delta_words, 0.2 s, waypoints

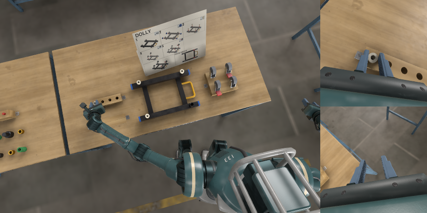R 768 930 184, 26 73 63, 93 0 -38, 38. L -402 1091 214, -29 71 64, 91 -1 42, 23. Base. Camera 1990, 0 98 17, 100 0 0

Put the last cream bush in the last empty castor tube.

R right 0 L up 17 close 23 B500500500
